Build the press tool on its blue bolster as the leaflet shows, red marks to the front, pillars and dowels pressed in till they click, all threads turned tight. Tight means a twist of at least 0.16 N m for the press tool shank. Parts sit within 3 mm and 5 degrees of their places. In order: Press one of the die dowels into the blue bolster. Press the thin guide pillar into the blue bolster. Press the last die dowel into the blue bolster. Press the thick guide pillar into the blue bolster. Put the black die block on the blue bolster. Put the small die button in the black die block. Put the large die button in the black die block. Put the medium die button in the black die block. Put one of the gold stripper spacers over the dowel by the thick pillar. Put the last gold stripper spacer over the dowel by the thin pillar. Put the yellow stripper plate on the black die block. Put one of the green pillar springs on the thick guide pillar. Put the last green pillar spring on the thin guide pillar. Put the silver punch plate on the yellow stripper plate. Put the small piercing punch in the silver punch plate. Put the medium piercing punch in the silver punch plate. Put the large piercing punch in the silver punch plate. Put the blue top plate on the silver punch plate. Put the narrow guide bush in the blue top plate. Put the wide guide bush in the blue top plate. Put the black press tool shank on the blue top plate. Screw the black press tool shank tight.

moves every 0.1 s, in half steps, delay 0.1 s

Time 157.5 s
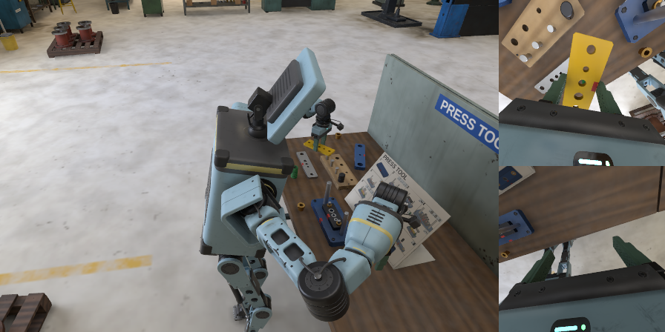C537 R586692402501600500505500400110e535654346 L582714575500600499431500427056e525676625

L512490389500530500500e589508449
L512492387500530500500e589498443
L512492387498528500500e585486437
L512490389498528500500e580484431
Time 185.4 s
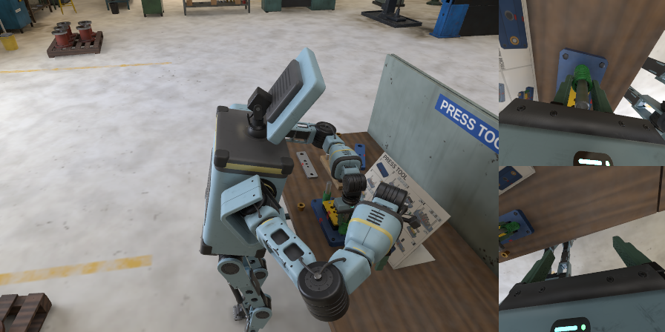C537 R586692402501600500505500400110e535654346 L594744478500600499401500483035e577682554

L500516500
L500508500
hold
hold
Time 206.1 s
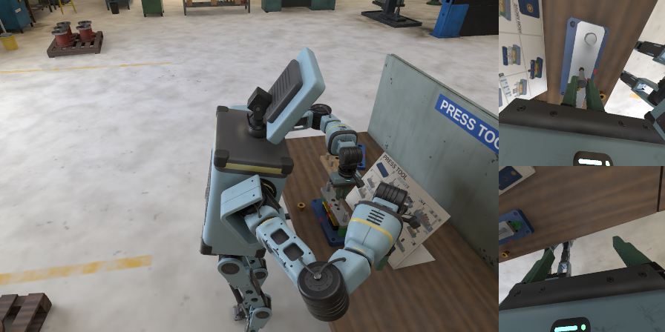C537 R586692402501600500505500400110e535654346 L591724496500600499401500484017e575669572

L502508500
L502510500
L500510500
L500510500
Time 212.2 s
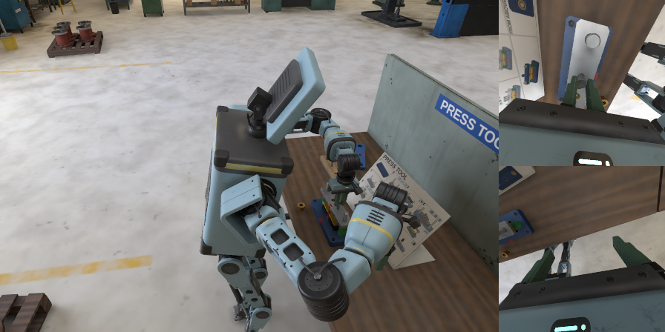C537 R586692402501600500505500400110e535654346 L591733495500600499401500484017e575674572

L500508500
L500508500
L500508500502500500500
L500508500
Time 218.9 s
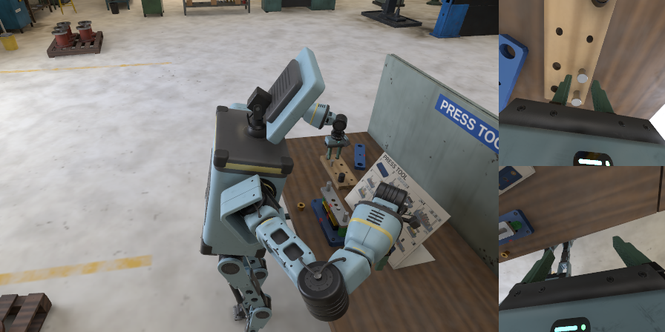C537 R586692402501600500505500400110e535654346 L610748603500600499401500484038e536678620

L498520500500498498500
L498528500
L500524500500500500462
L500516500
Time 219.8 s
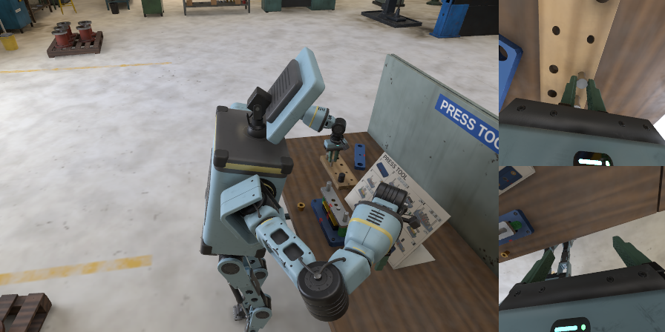C537 R586692402501600500505500400110e535654346 L610753603500600499401500484020e536680619

L500438500
L498416492
L493418452
L483442409500500500500
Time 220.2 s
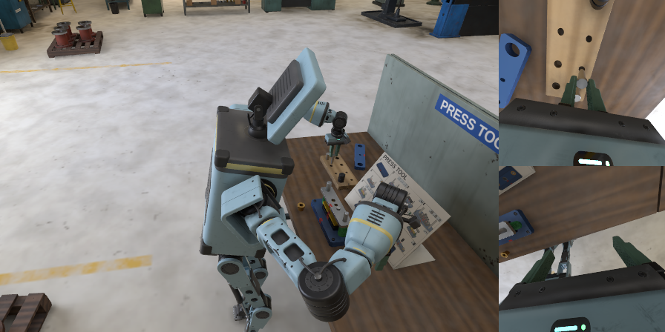C537 R586692402501600500505500400110e535654346 L609741603501600499401501484020e535675621

L480460387
L480470387e525488485
L480474389e531488480
L478474391e537490476
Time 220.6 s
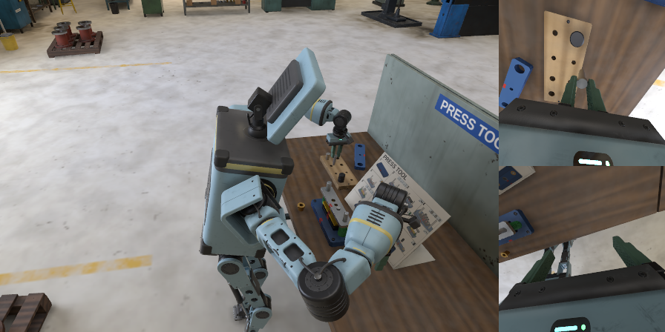C537 R586692402501600500505500400110e535654346 L605732581501600500401501484020e538672619

L478478391e542494472
L480476391e546492465
L480474391e552490459
L480474391
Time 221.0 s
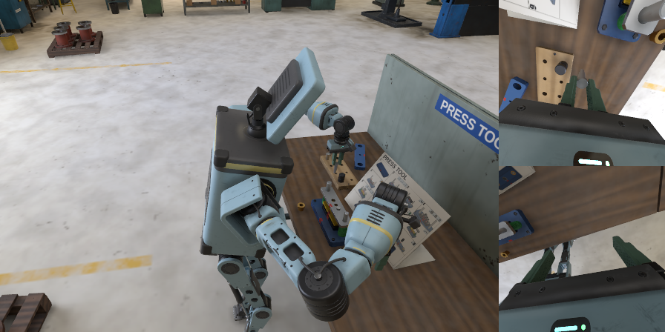C537 R586692402501600500505500400110e535654346 L601726558501600500401501484020e546670613

L478476391
L480472391
L480474391
L480476391e554482425
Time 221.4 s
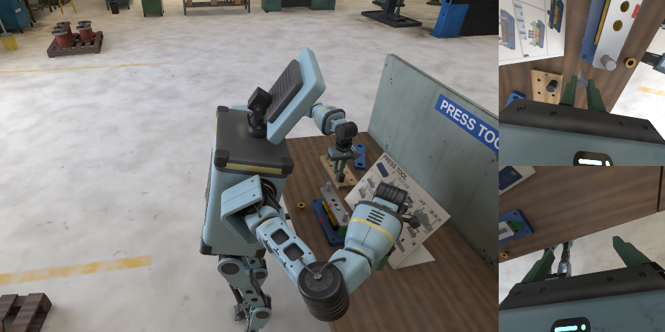C537 R586692402501600500505500400110e535654346 L596721535501600500401501484020e558668602

L480476391500498500500e552478419
L480482393
L483508411
L488530435
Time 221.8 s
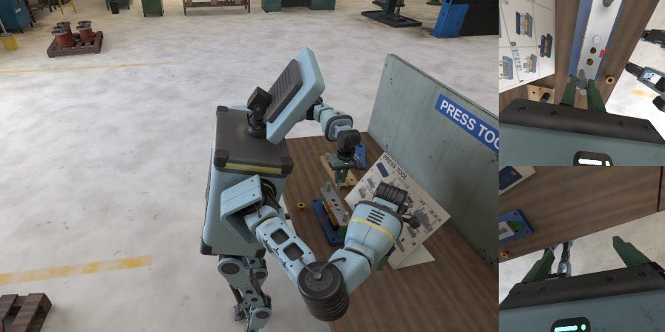C537 R586692402501600500505500400110e535654346 L592716511500600500401500483020e569665585

L492542464
L497536488
L500520500
L500506500
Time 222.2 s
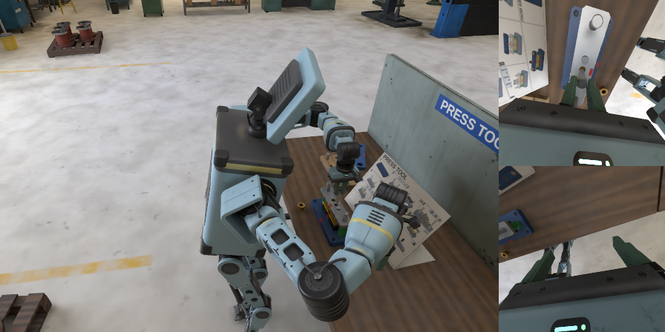C537 R586692402501600500505500400110e535654346 L590723502500600500401500483020e573669578

L500500500
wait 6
L500500500
L500504500
L498508500498500502500
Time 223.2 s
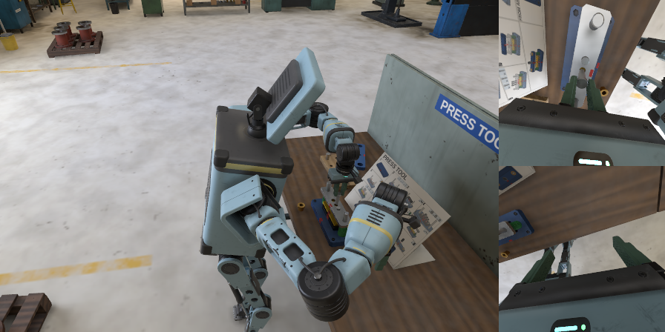C537 R586692402501600500505500400110e535654346 L590724502500600500401500483020e573669578

L498510500
L500510500
L500512500
L500512500
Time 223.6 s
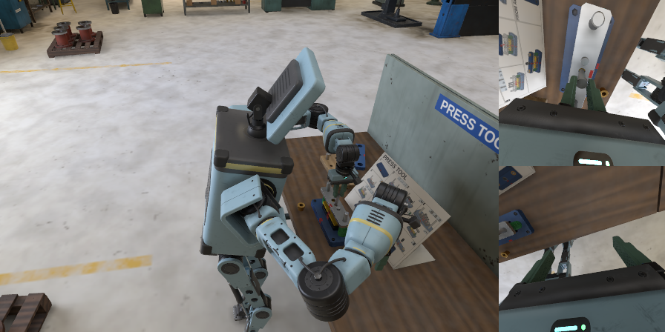C537 R586692402501600500505500400110e535654346 L590726502499600499401499483020e573671578

L500510500
L500510500
L500510500
L500510500
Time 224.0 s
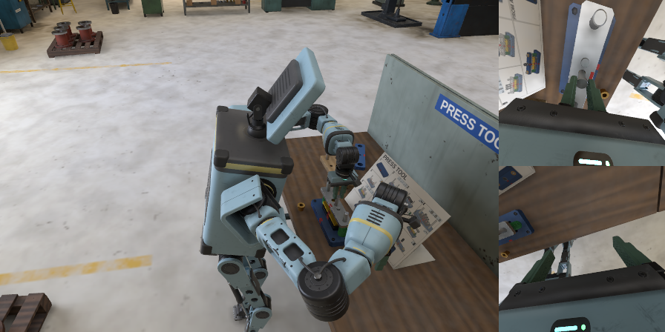C537 R586692402501600500505500400110e535654346 L590729502499600499401499483020e573672578

L500510500
L500512500
L500512500
L500512500
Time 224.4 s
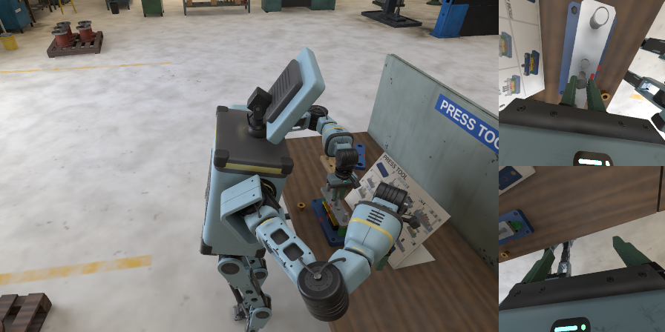C537 R586692402501600500505500400110e535654346 L590731502499600499401499483020e572674578

L500510500
L500510500e500498498
L500510500
L500510500
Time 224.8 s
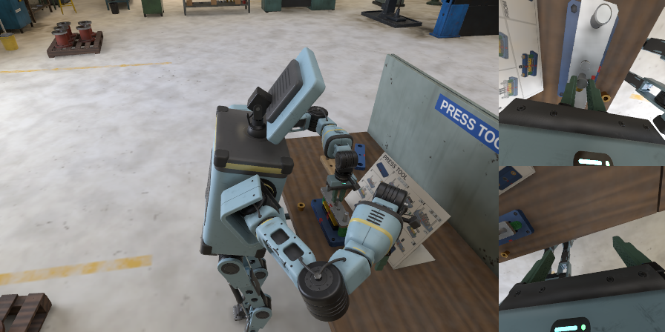C537 R586692402501600500505500400110e535654346 L590734502499600499401499483020e572675578

L500512500
L500512500
L500510500
L500510500
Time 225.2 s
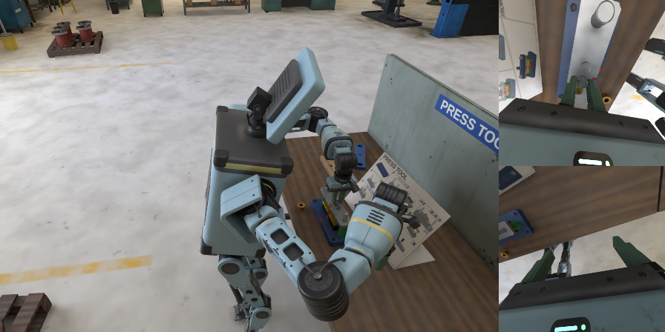C537 R586692402501600500505500400110e535654346 L590736502499600499401499483020e572675578

L500510500
L500512500
L500512500
L500510500
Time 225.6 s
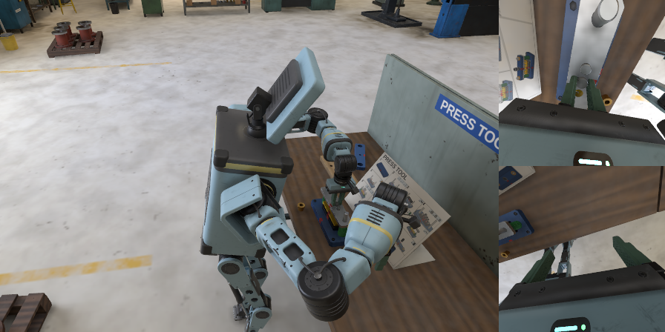C537 R586692402501600500505500400110e535654346 L590738502499600499401499483020e572677578

L500510500
L500512500
hold
L502500500
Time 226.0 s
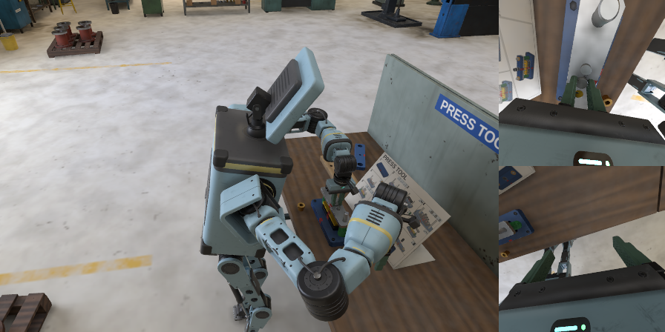C537 R586692402501600500505500400110e535654346 L590739502500600499401500483020e572677578

L500500500
hold
hold
hold
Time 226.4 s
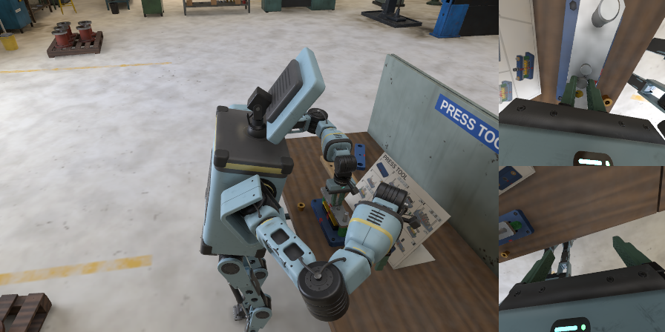C537 R586692402501600500505500400110e535654346 L590739502499600499401499483020e572677578

hold
L500500500500500500510
hold
hold
hold
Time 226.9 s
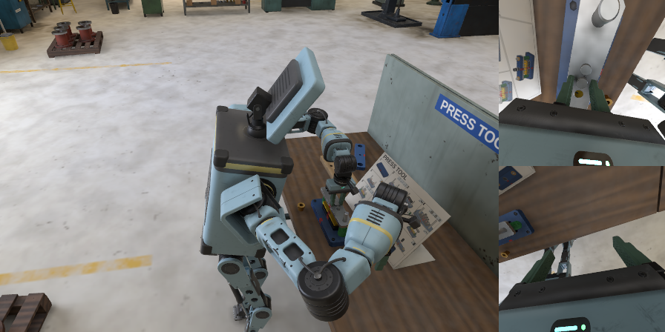C537 R586692402501600500505500400110e535654346 L590739502500600499401499483030e572677578

hold
L500492500
L500476500500500500511
L507458512
L514444529
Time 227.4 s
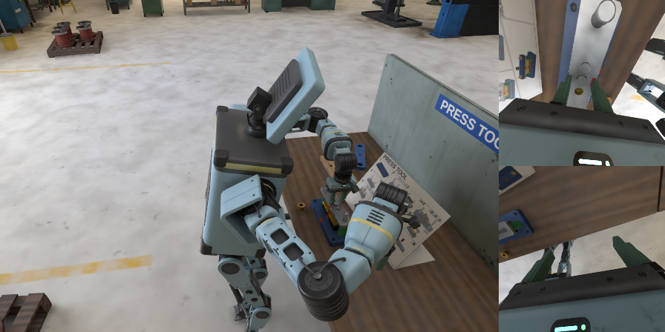C537 R586692402501600500505500400110e535654346 L590735502500600499401499483041e572676578

L525454557
L539478584
L546502600
L548508603e463496562
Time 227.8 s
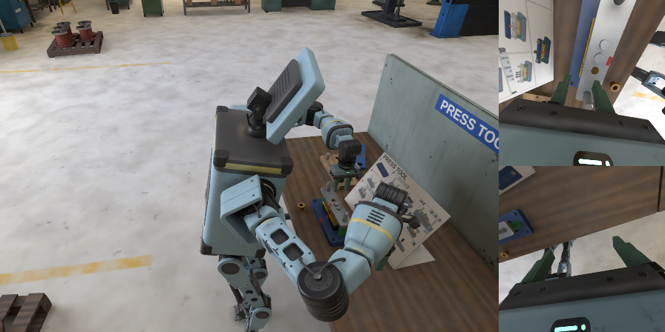C537 R586692402501600500505500400110e535654346 L596728516500600499401499483041e568672587

L548510603
L544508604
L540510606502500500500
L534510608
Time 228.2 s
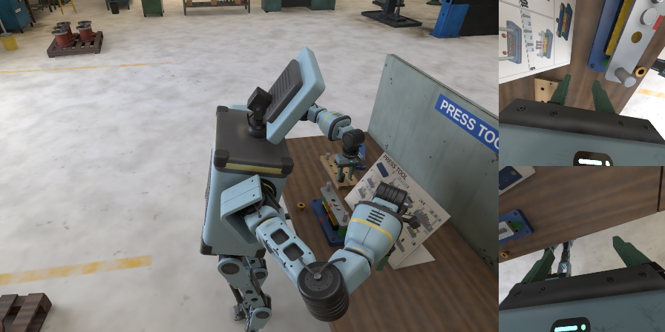C537 R586692402501600500505500400110e535654346 L606730538500600499401499483041e560672599

L528512611
L522512611e458496540
L514510611
L508508612
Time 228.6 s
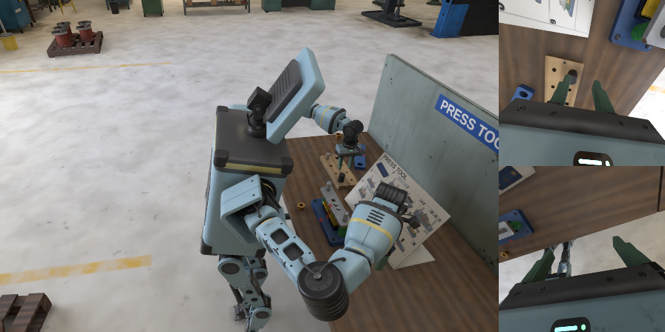C537 R586692402501600500505500400110e535654346 L612732562500600499401500483041e552672609

L500512614
L496510614
R500500500 L490510613
L486510611e456496529
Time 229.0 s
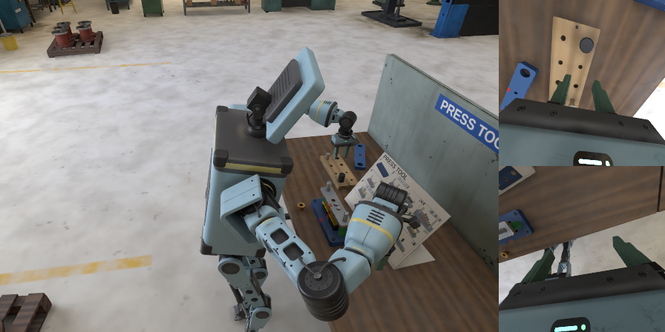C537 R586692402501600500505500400110e535654346 L612734587500600499401500483041e542673616

L484510611e457494526
L484510611502500498500e461498522
L486526599
L490546579
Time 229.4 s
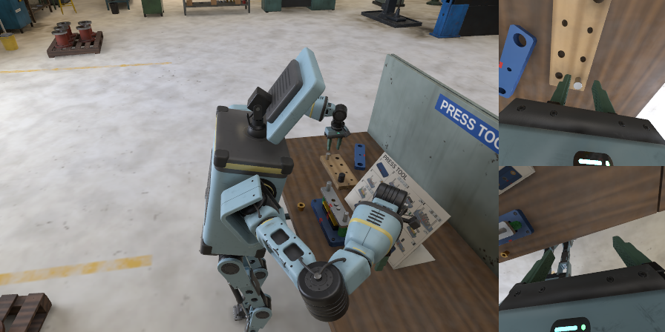C537 R586692402501600500505500400110e535654346 L609737610501600499401501483041e533673622

L493558548
L497548522
L500528506
hold
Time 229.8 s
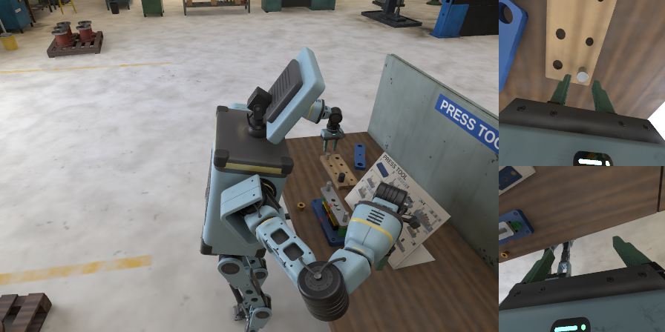C537 R586692402501600500505500400110e535654346 L607747619501600500401500483041e531676622

hold
hold
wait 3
L500512498
L500524498
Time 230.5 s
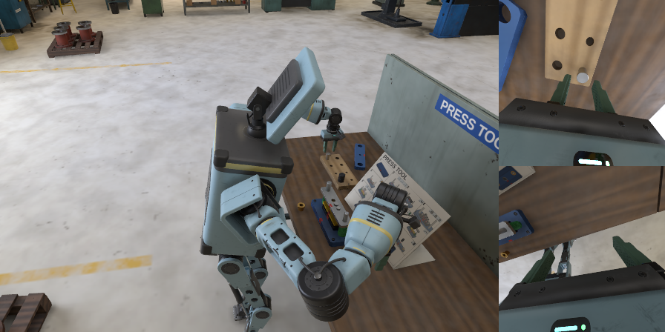C537 R586692402501600500505500400110e535654346 L607748619501600500401501483041e531676622

L498530500498500502500
L500524500498500500460
L500516500
hold
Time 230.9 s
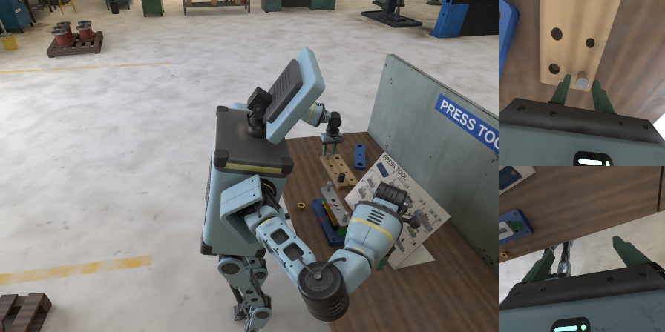C537 R586692402501600500505500400110e535654346 L607753619501600499401500483032e532678622

hold
L500498500
L500484500
L500466500
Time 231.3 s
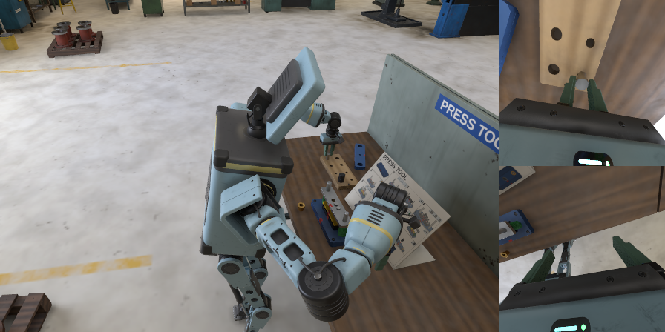C537 R586692402501600500505500400110e535654346 L607753619501600499401500483023e532679622

L500438500
L502418492e492468506
L507422452
L513442409
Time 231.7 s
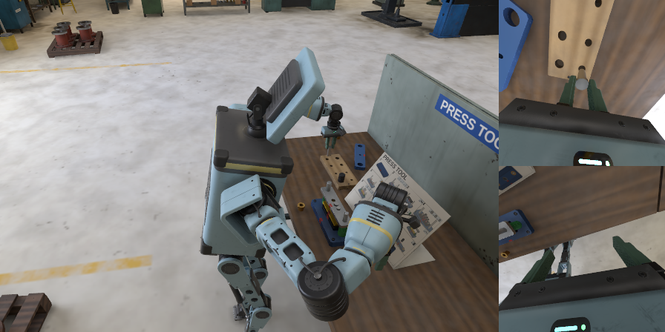C537 R586692402501600500505500400110e535654346 L608739618501600499401501483023e530674623

L516462387
L516472387
L514478389e543490476
L512476389
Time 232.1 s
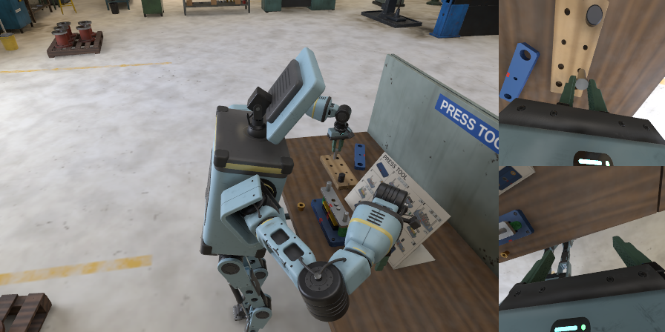C537 R586692402501600500505500400110e535654346 L611732594501600499401500483023e536672620

L508476389
L502478388
L496476388
L488474391e542486466
